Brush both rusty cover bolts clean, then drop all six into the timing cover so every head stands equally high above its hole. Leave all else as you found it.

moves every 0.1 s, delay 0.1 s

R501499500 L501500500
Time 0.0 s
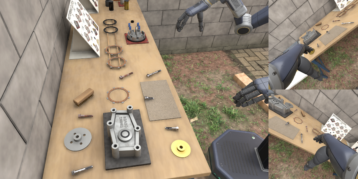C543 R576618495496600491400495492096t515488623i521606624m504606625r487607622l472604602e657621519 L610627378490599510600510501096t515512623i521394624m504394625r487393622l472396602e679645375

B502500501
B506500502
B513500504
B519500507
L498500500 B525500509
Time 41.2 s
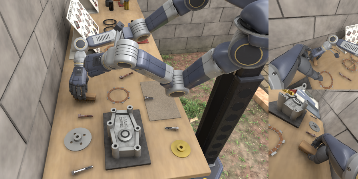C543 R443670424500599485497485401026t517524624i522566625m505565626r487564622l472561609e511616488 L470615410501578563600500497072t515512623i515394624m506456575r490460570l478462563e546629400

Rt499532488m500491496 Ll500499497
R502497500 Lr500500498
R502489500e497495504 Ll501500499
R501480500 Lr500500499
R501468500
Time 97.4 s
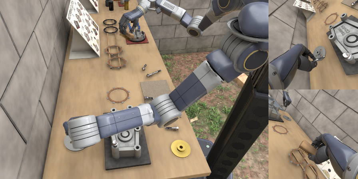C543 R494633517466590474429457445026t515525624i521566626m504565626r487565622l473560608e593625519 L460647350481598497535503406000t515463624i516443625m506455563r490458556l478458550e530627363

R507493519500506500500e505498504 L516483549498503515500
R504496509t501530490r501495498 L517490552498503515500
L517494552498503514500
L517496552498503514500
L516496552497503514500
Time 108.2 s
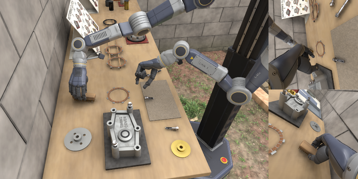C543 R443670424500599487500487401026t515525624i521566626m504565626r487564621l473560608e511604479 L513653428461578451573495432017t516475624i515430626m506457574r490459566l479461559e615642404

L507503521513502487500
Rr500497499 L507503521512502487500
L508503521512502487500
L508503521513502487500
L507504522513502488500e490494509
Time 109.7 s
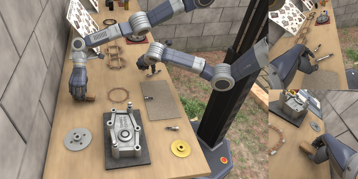C543 R443670424500599488500488401026t515525624i521566626m503565626r487564621l473560608e511604479 L526663468531592523560499420017t516475624i515431626m506457574r490459566l479461559e597631415

L504517507506501494500
L502514501
hold
L501501499
L501500500
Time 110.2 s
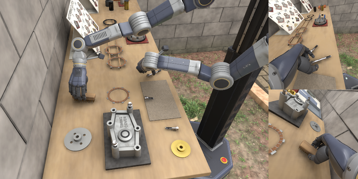C543 R443670424500599488500488401026t515525624i521566626m503565626r487564621l473560608e511604479 L527668470536589527560500420017t516475624i515431626m506457574r490459566l479461559e596631416

hold
L502501501
L503504504
L505508507
L507512510
Rt501529490 L506513509
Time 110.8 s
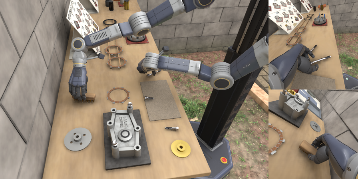C543 R443670424500599488500488401026t515525624i521566626m503565626r487564621l473560608e511604479 L528671473536589527560500420017t516475624i515431626m506457574r490459566l479461559e597631416

L504511505
L502507501
L501503500
Lt499500500
hold
Lt498500500
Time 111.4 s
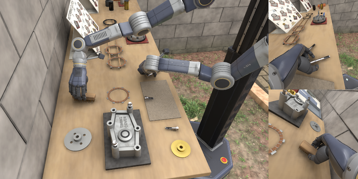C543 R443670424500599488500488401026t515525624i521566626m503565626r487564621l473560608e511604479 L529675475536589527560500420017t516476625i515431626m506457574r490459566l479461559e597631417

Lt499495500i500506500
L502501499
Lt499494500
Lt498494500i500507500
Li500506500
L501501500t498494500i500506500
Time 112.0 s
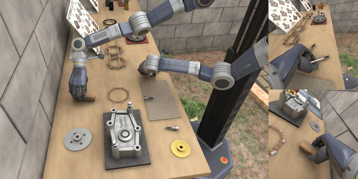C543 R443670424500599488500488401026t515525624i521566626m503565626r487564621l473560608e511604479 L529675475536589527560500420009t517472625i515438626m506457574r490459566l479461559e598632417

Lt499493499i501507499
Lt499492499i501507500
Lt498492499i501506500
Lt498496499i500503499
Lt499493498i501507497m500500499r500500499l500500499
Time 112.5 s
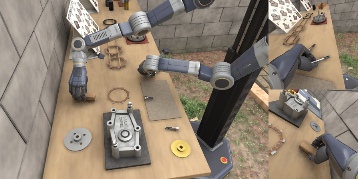C543 R443670424500599488500488401026t515525624i521566626m503565626r487564621l473560608e511604479 L529675475536589527560500420001t517466625i516445627m506457574r490459566l479461559e597631417

Lt499489496i502511495m500500497r500500497l501500497
Lt499488496i502512495
Rt500517496i500490497m501495498r500498500l499500500 Lt499486496i502512496m500500497r500500497
Rt500502500i500499500m500499500r500499500l499500500 Li502512496m500500497r500500497l501499497
R503499500t500499500i500501500m500501500r500501500l500502500 Lm500500497
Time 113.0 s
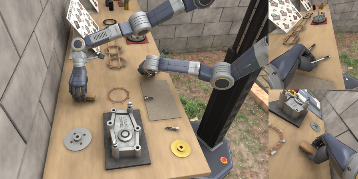C543 R443670424500599488500488401027t515524624i521567626m504566626r487565621l472560608e511604479 L529675475536589527560500420000t517466625i516446626m506456571r490460562l479461556e597631417

Rt500498500i500503500m500503500r500503500l501503500 Lm500500497r500500497
R502498501t500497500i500504500m500504500r500504500l501505500 L502497500m500500497r499500497l500500498
R502497500t500494500i500507500m500508500r500507500l500510500 L502489500
R502493500t500488500i500514500m500514500r500514500l498520501 L501477498499500502500t500491497i501509497m500500497r500499497l500500498
R503487500t500487500i500514500m500514500r501513500l499521501 L499463494497500505500t501494498i501506498r500499499l500499499
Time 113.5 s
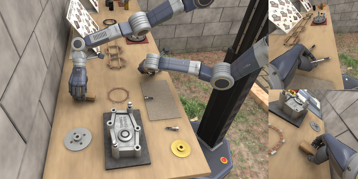C543 R443670424500599488499488401039t515519625i521573626m503572626r487571622l473568609e511604479 L529672475536589527560500420000t515465625i516445626m507456566r490460558l479460553e598632417

R505478504499501500500m500511499r500512500l501514500 L498454490494500508500t501493498i501507497m500499499r500498500l500499500
R507470513498503501500t500496499r500507500 L496450486492500511500t502492498i502509497
R511471525497505501500t500499500l501503500e514517542 L494451482490500513500t502490497
R517479538495509501500 L492454478489500514500t502489497i502510497m500500499r500499499l500499499
R521487544494511502500m501500500 L490460474489499514500t501488496i501512495m500500498e490493499
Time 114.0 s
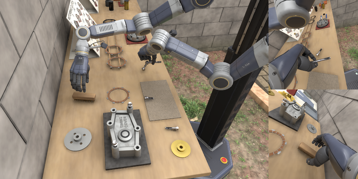C543 R446657432498599484494484401062t515508624i521585626m503586625r487585622l473588609e515610493 L525647467517598513560500420000t516466625i517445626m507455565r490458558l479459553e596631416

R522489545494511502500 L488467469490500514500t501487496i501513495r500499498e491494497
R518491538494510501500l499502499 L486476463490500514500t502487496i502513495
R513494526496507501500 L484485457489500514500
R508497514498503500500l500501499 L482491454489499514500
R503498506l500499500 L480495454490499513500
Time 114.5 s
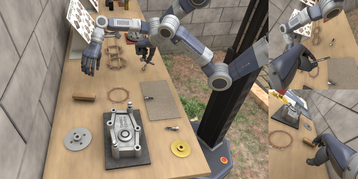C543 R454653452491597475477474406063t515508625i521585626m504586625r487585622l472589609e533625511 L516633446490599493561500421000t516466625i516446626m507455563r490457556l478458551e593629412

R501499501500500500500 L480497454490500513500
L481497454490500514500
L482497454490499514500
L482497454490499514500
L481497454490500513500
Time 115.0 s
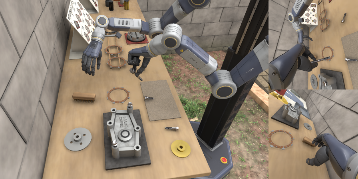C543 R455653453491596475477474406063t515508625i521585626m504586625r487585622l472588609e534625511 L504632419466591474562501421000t516466625i516446626m507455563r490457556l478458551e594631403

L480497454490500513500
L481498454490499514500e505504490
L481498454490499514500e506504491
L481497453490500514500e504503489
L481497453490500514500
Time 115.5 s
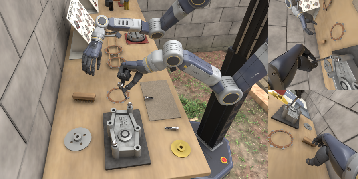C543 R454653453491596475477474406063t515508625i521585626m504586625r487585622l472588609e534625511 L491630393446573458562501422000t517466625i516446626m507455563r490457556l478458551e596634396

L482499455490499514500
L483502459491499513500
L487507469493500510500
L495512485496500505500
L500512497
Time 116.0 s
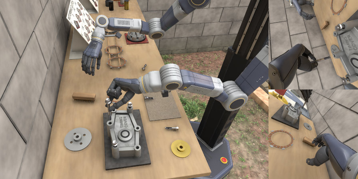C543 R454653453491596475477474406063t515508625i521585626m504586625r487585622l472588609e534625511 L482631371433552447562502422000t517466625i516446626m507455563r490457556l478458551e599635390

L502506501
L502501501500500501500
hold
hold
L501500501501500500500
L501502502
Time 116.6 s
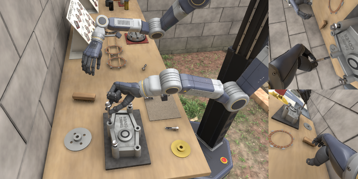C543 R454653453491596475477474406063t515508625i521585626m504586625r487585622l472588609e534625511 L482634371432551447562502422000t517466625i516446626m507455563r490457556l478458551e600636390

L501504501501500500500
L501505500
L501505500
L502506500
L502512500t503487496
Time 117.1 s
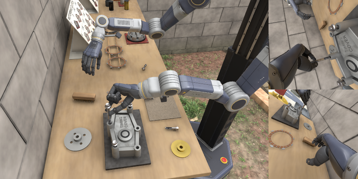C543 R454653453491596475477474406063t515508625i521585626m504586625r487585622l472588609e534625511 L481636372432552448562503422000t517466625i516446626m507455563r490457556l478458551e601636391

L502518500
L502521500
L501520499
L501517499
L502513500
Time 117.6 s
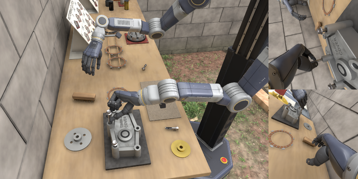C543 R454653453491596475477474406063t515508625i521585626m504586625r487585622l472588609e534625511 L481646372432552448562503422000t517466625i517446626m507455563r490457556l478458551e604638391

L502507500
Lt501490497i501509497
Lt500493498i501506498m500500501
Lm500500502r500501502l500501501
Ll500501502
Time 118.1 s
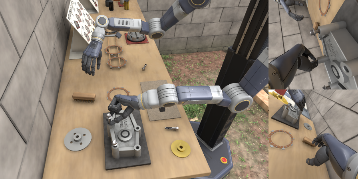C543 R454653453491596475477474406063t515508625i521585626m504586625r487585622l472588609e534625511 L482650372432552448562503422000t517466625i516445626m507455564r490457556l478458551e605638391

Lm500500502r500501502
R502495500 L501500500t500497499i500503499m500500501r499500500l501500500
R502488500 Lt500501500i499500500m500500499r500499498l500499499
R501476500 L502500500t500501500i500498500
R501464500 L502500500t500502500i500497500
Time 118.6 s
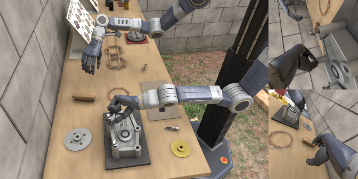C543 R455650453491596475477474406063t515508625i521585626m504586625r487585622l472588609e534625512 L481650372432552448562503422002t517467625i516445626m507455566r490458558l478459552e605638391

R502463500 L503496501t500503500i500496500
R502472500 L505488502t499507500i499490500m500500502r500501502l500501501
R502484499 L509482510502499499500t499511499i499485499r499500504l500500503
L513480523506498496500t498510499i499486498m500503505r500501504l501502505
R501498500 L516486534509496494500t498504499i499494499m500502505l501501503
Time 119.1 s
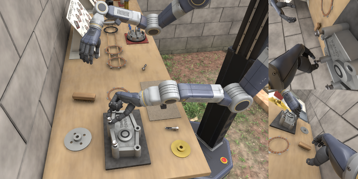C543 R455635453491596475477474406063t515508625i521585626m504586625r487585622l472588609e530620513 L483646374433553448563503422014t517474625i516435626m507455566r490458558l478459553e605638392

L516496541512495492500t499499500i500500501m500500506r500503504l500500502
L516501545514494491500t500497500i500503501m500499505r500502504l501501503e499499518
L516500546514494490500r500501504
L516499547515494490500r500500502
L515498546515493491500t500499500r500500502l500500501
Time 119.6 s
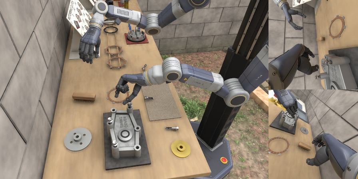C543 R454635453491596475477474406063t515508625i521585626m504586625r487585622l472588609e530620513 L492644397447573457571510430018t515477624i515430626m507457574r490460564l479461558e606639400

L515499546514494491500
L516499547514494491500
L516499547515494490500
L516499546515494490500
L516499545515494491500
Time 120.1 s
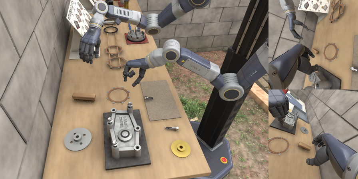C543 R454635453491596475477474406063t515508625i521585626m504586625r487585622l472588609e530620513 L500644424466590475581515443017t515476624i515430625m507457574r490460566l479461559e604637407

L516499545515494491500
L516500546514494490500
L516500546514494490500
L515499546515494491500
L516500545515494491500
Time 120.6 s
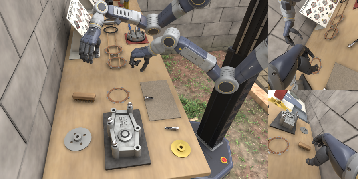C543 R454635453491596475477474406063t515508625i521585626m504586625r487585622l472588609e530620513 L508645450484599498589513457017t515476624i515430625m507457574r490460566l479461559e602635415

L516503544515494491500e503496517
L515509542514495491500
L514517538514495491500
L512524534515494491500
L511532529514494491500
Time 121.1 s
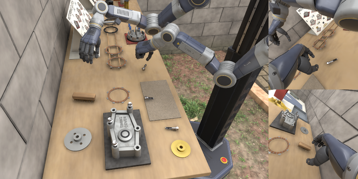C543 R454635453491596475477474406063t515508625i521585626m504586625r487585622l472588609e530620513 L516649476500597525595507470017t515476624i515430625m507457574r490460566l479461559e605634422

L510537525513495492500
L507534518510496494500
L504526508505497497500
L502516501
hold
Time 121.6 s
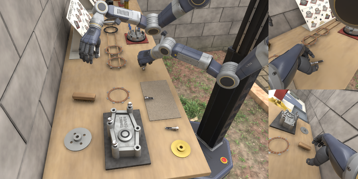C543 R454635453491596475477474406063t515508625i521585626m504586625r487585622l472588609e530620513 L520666488510589544598499479017t515476624i515430625m507457574r490460566l479461559e609635422

L501500499
hold
hold
L500502500500503501500
L498506501500505501500
L497510501501507500500
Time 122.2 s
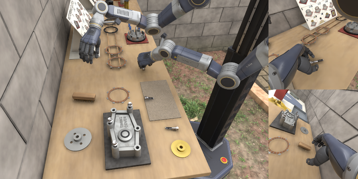C543 R454635453491596475477474406063t515508625i521585626m504586625r487585622l472588609e530620513 L520669488510589544597500478017t515476624i515430625m507457574r490460566l479461559e609636422

L496513501501507500500
L498512500500505500500
L500508500
L501504500
hold
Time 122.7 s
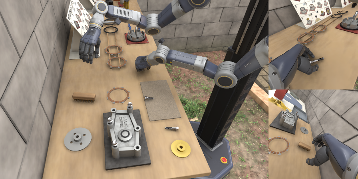C543 R454635453491596475477474406063t515508625i521585626m504586625r487585622l472588609e530620513 L518675489514589543595500468017t516476624i515431625m507457574r490460566l479461559e605634422

Lt499500500
hold
Lt499497500i500504500
L502501500t499496500i500505500
Li500505500
Lt499495500i500505500
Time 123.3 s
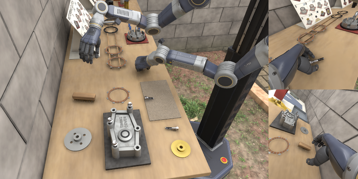C543 R454635453491596475477474406063t515508625i521585626m504586625r487585622l472588609e530620513 L518675489514589543595500468015t516475624i515433626m507457574r490460566l479461559e605634422

Lt499495500i500505500
Li500506500
Lt499495500i501506500
Lt499495500i501506500
Lt499494500i501506500
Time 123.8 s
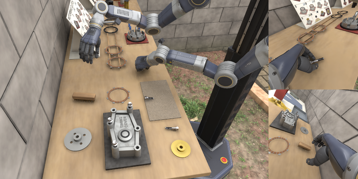C543 R454635453491596475477474406063t515508625i521585626m504586625r487585622l472588609e530620513 L518675489514589543595500468007t516471625i516441626m507457574r490460566l479461559e605634422

L502501500t499493500i501506500
Lt499493499i501505499
Lt499495498
Lt499491497i501508497m500500499r500499498l500500499
L502500499t500487495i502512495m500500497r500500497l501500497
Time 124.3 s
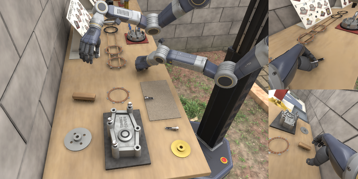C543 R454635453491596475477474406063t515508625i521585626m504586625r487585622l472588609e530620513 L518675489514589543595500468001t516467625i517445626m507457574r490460566l479461559e605634422

L502492499i502513495
L501483497499500501500t500489497i502511496m500500497r500500497
L500476485496502504500t500493498i500507497m500500497r500500497l501500498
L500474470492503506500t501495499i500506498m500500497l500500498
L499479457489504508500t501493498i500507497m500500497r500500497l500500498
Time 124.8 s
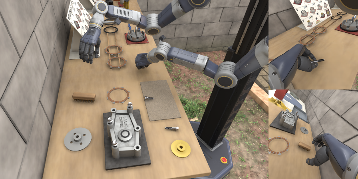C543 R454635453491596475477474406063t515508625i521585626m504586625r487585622l472588609e530620513 L518669486512591540595502467000t515466624i517446626m507457570r490460562l479461556e606634421

L498487450487505509500t502492498i502509497m500500497l500499498
L497490448486506509500t502490498i502510497m500500497r500499498l500499498
L497490447486506510500t502489497i502511496m500500497r500499498l500499498e506506488
L498490448487505510500t502488497i502512496l500499498
L498490448487505509500t502488496i502512495m500499498r499499498
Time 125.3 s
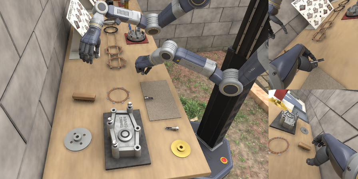C543 R454635453491596475477474406063t515508625i521585626m504586625r487585622l472588609e530620513 L516661458499599517590508458000t516466625i517446626m507456565r491459559l479460553e609638413

L498490448486505509500
L498491448486505509500t502490497i501510496l500499499
L498491448487505510500t501491497i500509497m500499499r500499499
L498491448487505510500t501494498i500506498m499500500
L498491448487505510500m500500502r500499501l501501501
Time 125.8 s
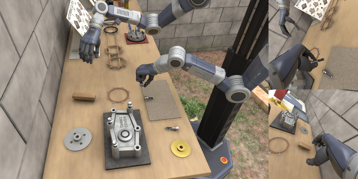C543 R454635453491596475477474406063t515508625i521585626m504586625r487585622l472588609e530620513 L514656428481598493584512447000t516466625i517446626m507455563r490458557l478458551e613641406

L498490448487505510500r500500502l501501502
L498491447486505509500m500500503
L498491448486505509500
L498492447487505510500
L498492447487505510500
